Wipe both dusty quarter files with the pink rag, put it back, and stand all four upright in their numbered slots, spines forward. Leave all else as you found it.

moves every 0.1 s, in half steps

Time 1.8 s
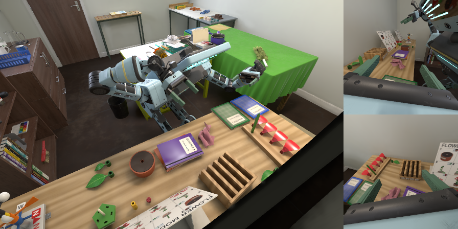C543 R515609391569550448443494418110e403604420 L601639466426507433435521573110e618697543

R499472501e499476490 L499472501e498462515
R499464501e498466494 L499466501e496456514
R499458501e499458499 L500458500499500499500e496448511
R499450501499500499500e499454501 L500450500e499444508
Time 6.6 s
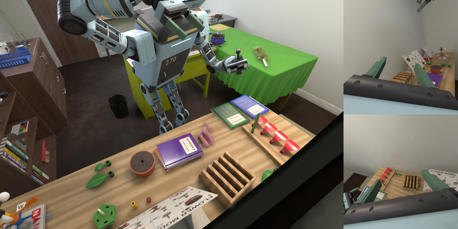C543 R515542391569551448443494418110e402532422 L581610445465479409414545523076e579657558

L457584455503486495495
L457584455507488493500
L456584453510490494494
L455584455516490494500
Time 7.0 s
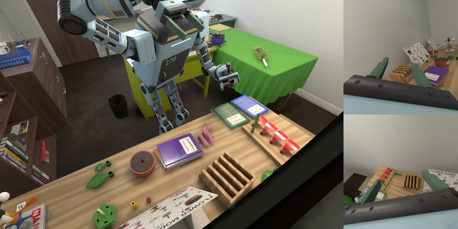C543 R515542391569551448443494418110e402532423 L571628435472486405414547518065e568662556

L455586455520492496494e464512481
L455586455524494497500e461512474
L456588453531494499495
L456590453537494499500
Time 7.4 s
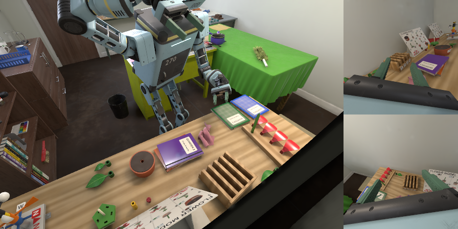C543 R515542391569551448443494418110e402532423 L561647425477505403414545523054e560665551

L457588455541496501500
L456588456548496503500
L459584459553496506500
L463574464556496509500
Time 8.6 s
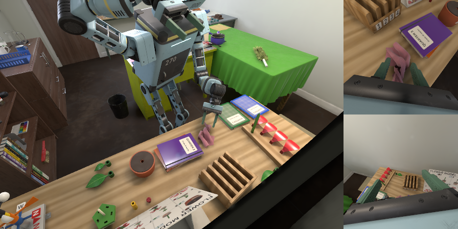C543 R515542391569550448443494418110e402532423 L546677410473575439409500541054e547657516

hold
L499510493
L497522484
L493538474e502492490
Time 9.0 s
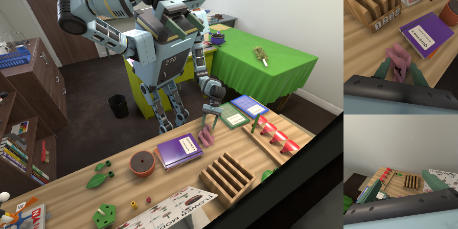C543 R515542391569550448443494418110e402532423 L546681408473575439409500541054e547656515

L492548470e516488488
L493552474e513490488
L497548481e502492490
L495538488
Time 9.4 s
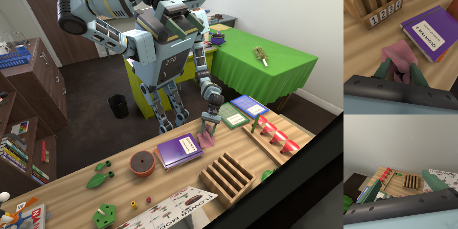C543 R515541391569550448443494418110e402532423 L544691403473575439409500541054e549654512

L495528491499500499460
L498518494499500499490
L500508497500500500490e511498501
L500504500500500500490e518498503
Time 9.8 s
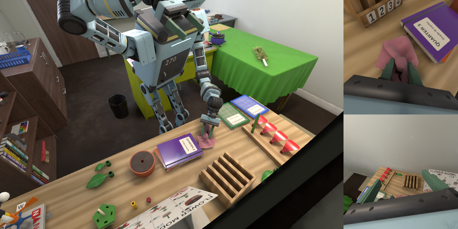C543 R515542391569551448443494418110e402532423 L544694402473575439409500541034e549653511

L501504501500500500490e515498502
L501500501500500500490
L500498500500500500490
L500496500500500500490
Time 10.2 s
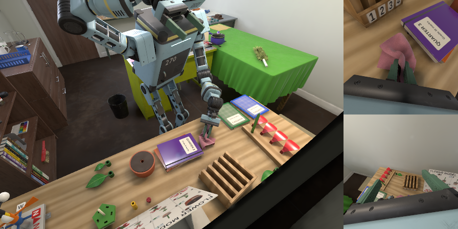C543 R515542391569550448443494418110e402532423 L544694402473575439409500541014e551653511

L500496500500500500492
L500496500500500500493
hold
L500500500500500500495
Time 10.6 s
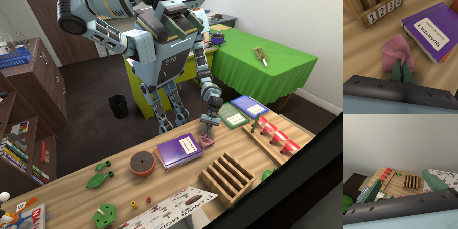C543 R515542391569550448443494418110e402532423 L544694402473575439409500541004e551653511

hold
hold
hold
hold
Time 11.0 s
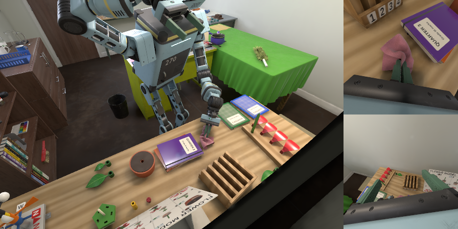C543 R515542391569550448443494418110e402532423 L544694402473575439409500541004e551653511

hold
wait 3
L507482502
L519464507500498503500
L544452517501494510500
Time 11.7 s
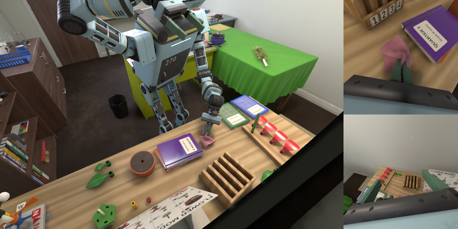C543 R515542391569550448443494418110e402532423 L546690403473574439408500540004e552653512

L569448530500492516500
L587454538499490514500e548504530
L594470540499486511500e548504533
L601484542499482508500
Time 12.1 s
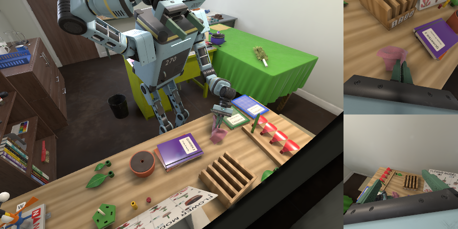C543 R515542391569550448443494418110e402532422 L563681410471572436406491533004e561654518

L601494542501482504500
L602506543502478496500
L599518543502476490500
L587532538504478489500
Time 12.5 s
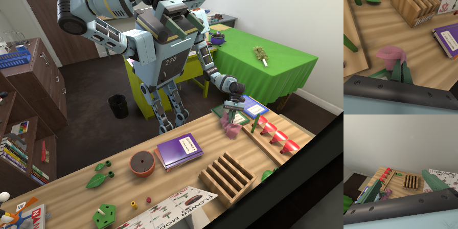C543 R515542391569550448443494418110e402532422 L585681419482572433402492518004e567655525

L568540528504480486500e511506528
L539542517504486489500
L518538508503490492500
L504522502
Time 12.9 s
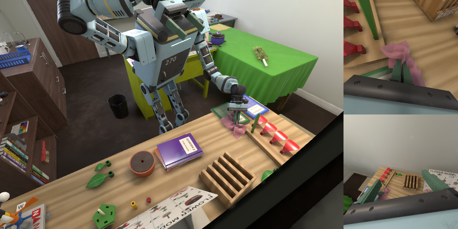C543 R515541391569550448443494418110e402532423 L595690423495575434400499507004e568657529

L500508500
hold
hold
hold
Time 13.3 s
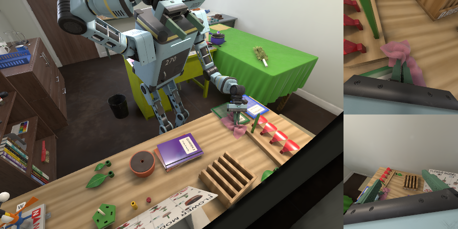C543 R515542391569550448443494418110e402532423 L595690423496575434400500506004e568657529

hold
hold
L492504497
L460504485503502500500
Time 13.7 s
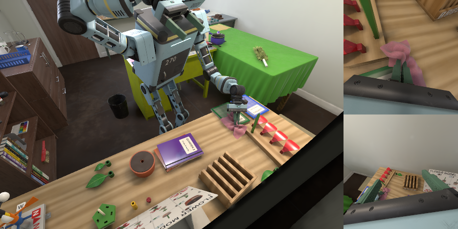C543 R515542391569551448443494418110e402532423 L595690423496575434400500506004e567657529

L443502478503504500500
L496502501501500501500
L562504531501494501500
L599504549501490501500
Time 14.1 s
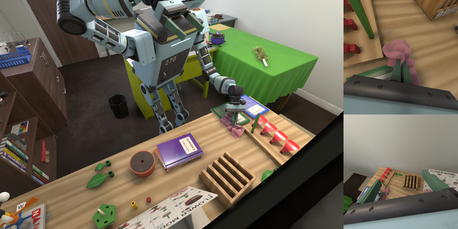C543 R515542391569550448443494418110e402532423 L594690423497575434400500505004e567657529

L602504552500490500500
L602504552500490500500
L589504555501490499500
L537502572503496500500
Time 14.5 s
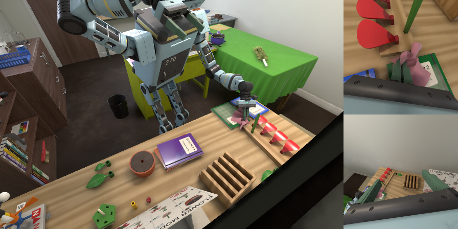C543 R515542391569550448443494418110e402532423 L615690434501575434400500498004e574656535

L477502574504500502500
L432502528503506500500
L407502476503510500500
L400502450503510500500
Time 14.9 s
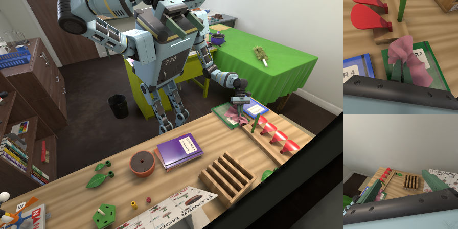C543 R515541391569550448443494418110e402532423 L604690441499576435400500501004e568660542

L398502448501510501500
L398502451500510500500
L404502464500510500500
L425502515503506500500
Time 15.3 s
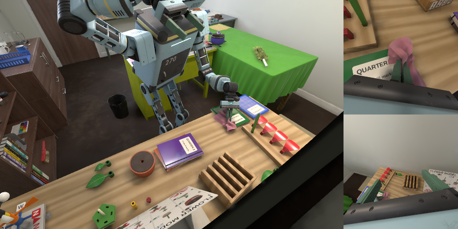C543 R515541391569550448443494418110e402532423 L583690431495577436400500508004e559662536

L458504561
L520502571501498501500
L574502560501494501500
L600504553503492500500
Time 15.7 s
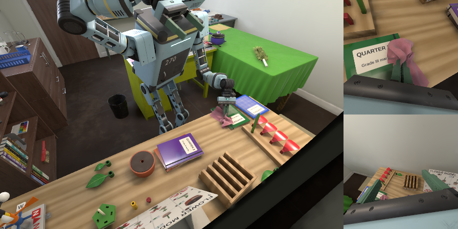C543 R515541391569550448443494418110e402532423 L585690443495577437400500507004e558665546

L603504550503490500500
L603502550500488500500
L589502555500490500500
L538502570
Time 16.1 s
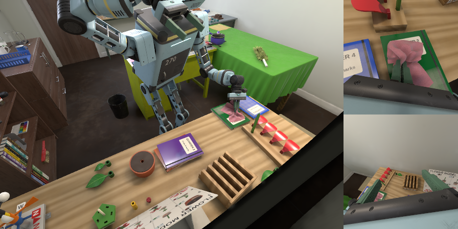C543 R515542391569550448443494418110e402532423 L605690454499577437400499500004e565663551

L481502573504500499500
L435500529504506499500
L408500477503510500500
L400502450501510501500
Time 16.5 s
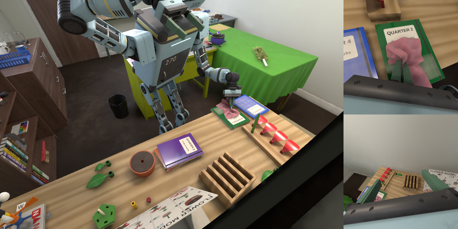C543 R515541391569550448443494418110e402532423 L594690460498579438400500504004e559666558

L401502449500510500500
L401502451500510500500
L406504466500508500500
L424504514503506500500
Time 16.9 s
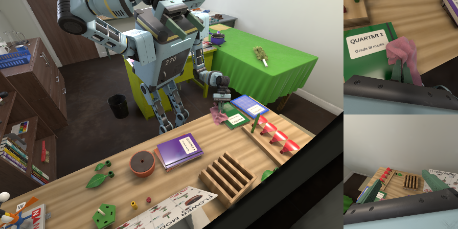C543 R515541391569550448443494418110e402532423 L573690451494579439401500511004e549668552

L458504561
L521502572503498500500
L576502561501494501500
L600502553501490501500
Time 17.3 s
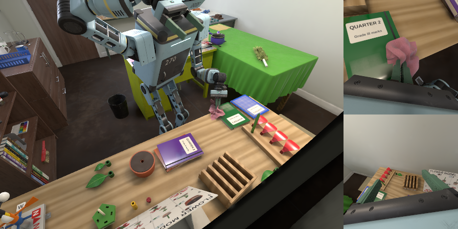C543 R515541391569550448443494418110e402532423 L575690463494579440400500510004e548668562

L603500550500490500500
L603500550501490499500
L585500542501490499500
L511498506500498500500
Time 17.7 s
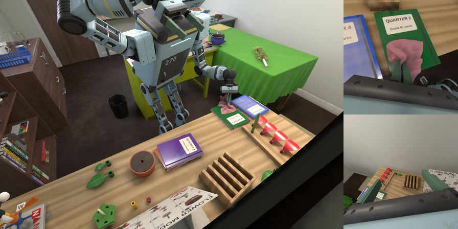C543 R515541391569550448443494418110e402532423 L595690473498580440400500503004e556666567

L440500468500506500500
L404502452501508499500
L409500455500508500500
L446500473500506500500
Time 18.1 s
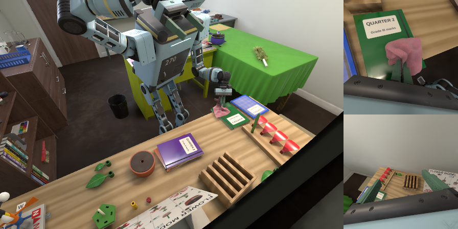C543 R515542391569550448443494418110e402532423 L579690465495580440400500508004e548668563

L482502492
hold
L500500500
hold
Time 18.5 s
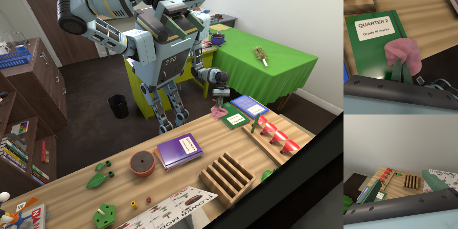C543 R515541391569550448443494418110e402532423 L577690464494580440400500509004e547668562

hold
hold
hold
hold
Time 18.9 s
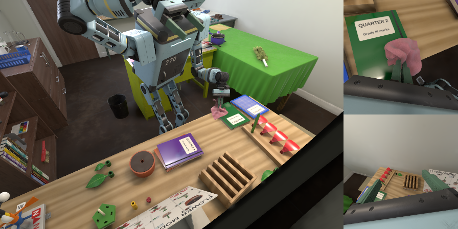C543 R515542391569550448443494418110e402532423 L577690464494580440400500509004e547668562

L513488497493498498500
L530472492485496495500
L558458484470490487500e508498515
L581450474457486482500
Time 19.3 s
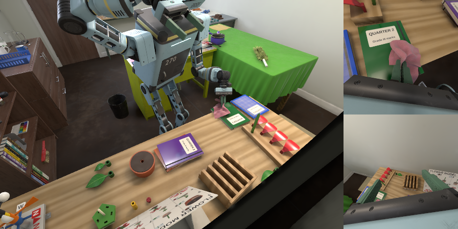C543 R515542391569550448443494418110e402532423 L584684462500572431400505505004e548668563

L597454470456482480500
L605462471462476481500
L605474471473472484500
L605484471486470491500
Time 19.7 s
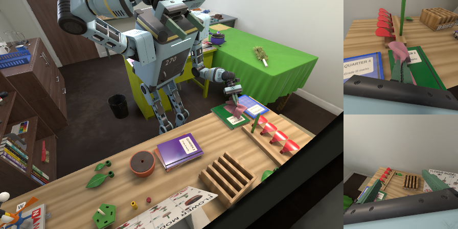C543 R515541391569550448443494418110e402532423 L605676455520550416402517486004e549668560

L607498472501468501500e524494428
L604510472512464513500e534486414
L598526475521464524500e529478391
L588538478528466531500e521466369
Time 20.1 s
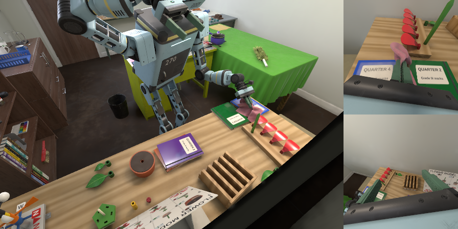C543 R515541391569550448443494418110e402532423 L628678450536557426408511464004e555665542

L561548481527474530500e517462386
L538550482521482527500
L520546490513488518500
L512534495508492509500
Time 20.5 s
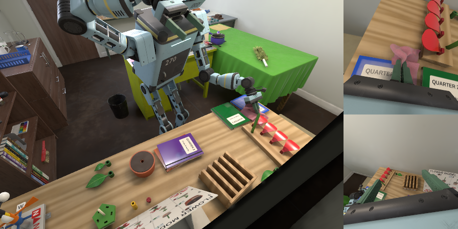C543 R515542391569550448443494418110e402532423 L638688446534574441413501451004e560658525

L504520499
hold
L499510501
hold
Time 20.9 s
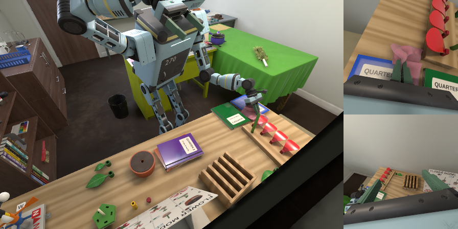C543 R515542391569550448443494418110e402532423 L639690446534574442414500450004e560658524

hold
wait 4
L499506501
L497504500
L471504485503496503500
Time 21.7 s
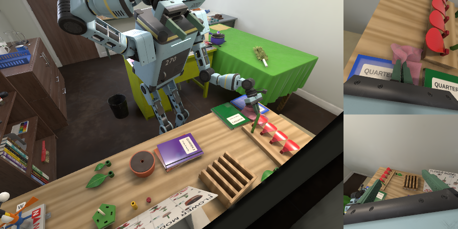C543 R515542391569551448443494418110e402532422 L639690446534574443414500449004e560658524

L444502470503492503500
L478502490501492501500
L544504528500496500500
L590504554500498500500
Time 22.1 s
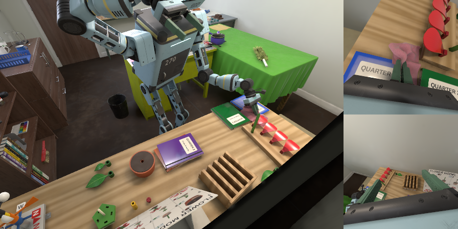C543 R515541391569550448443494418110e402532423 L640690447536575444416500445004e557658522

L598504560500496500500
L594506558500496500500
L589504558500496500500
L546504567501504501500
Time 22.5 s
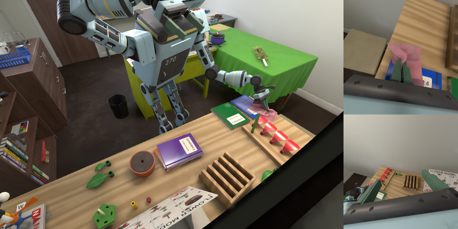C543 R515542391569550448443494418110e402532423 L659689459538574445417500444004e571654526

L487504576501514501500
L439504540503514500500
L412504485504510502500
L401504446503506503500
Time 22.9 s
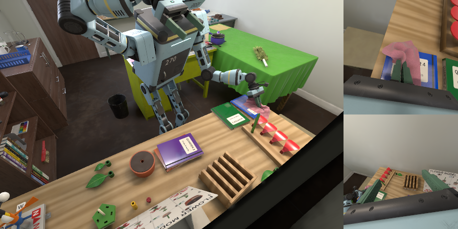C543 R515541391569550448443494418110e402532423 L646689464533575443413500451004e564660533

L400504439501504501500
L400504442501504501500
L403502447501506501500
L414502491503510503500
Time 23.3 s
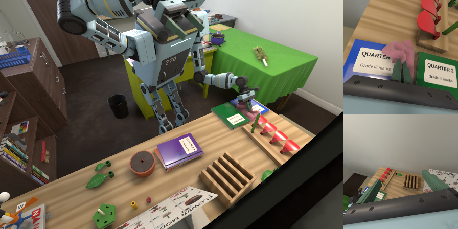C543 R515541391569550448443494418110e402532423 L626690453530576442411500454004e549662528

L435502544503516503500
L492502569503514503500
L553502566501506501500
L589504558
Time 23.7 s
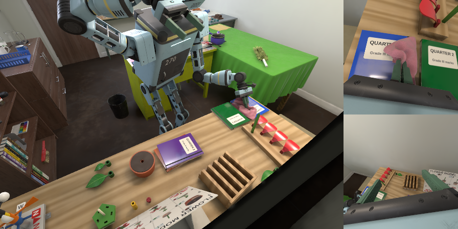C543 R515541391569550448443494418110e402532423 L629689466525577441408500460004e548665535

L594504555500496500500
L594504558
L590504559500496500500
L544504568500504500500
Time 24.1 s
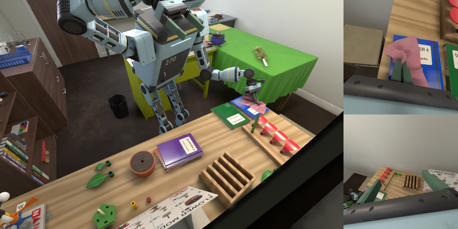C543 R515541391569550448443494418110e402532423 L648689478527576441409500458004e563662538

L484502576501514501500
L437502540504514502500
L413502483504510502500
L403502447503506500500
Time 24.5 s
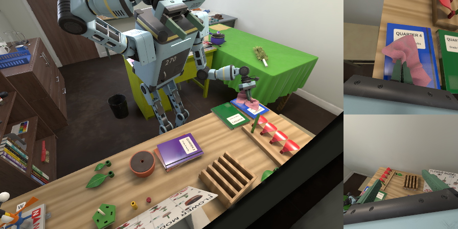C543 R515541391569550448443494418110e402532423 L635689482521578441406500466004e557665545

L400502439501504501500
L400502442501504501500
L403502447501506501500
L418502492501510501500
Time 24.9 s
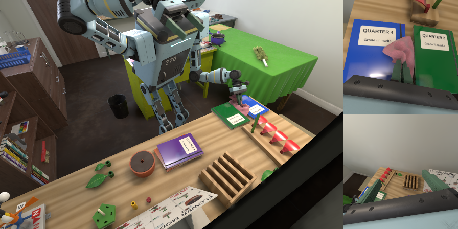C543 R515541391569550448443494418110e402532423 L614689471519578441405500470004e541667540

L438502547503516503500
L493502570501514501500
L554502567
L590502559500500500500
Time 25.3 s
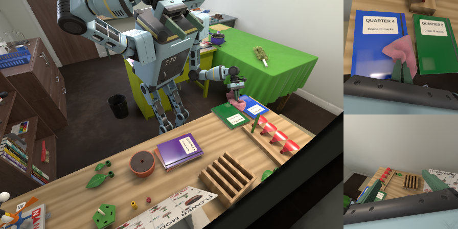C543 R515541391569550448443494418110e402532423 L617689485514579440403500477004e540668548

L597502555500496500500
L596502557500496500500
L592502555500496500500
L531500520
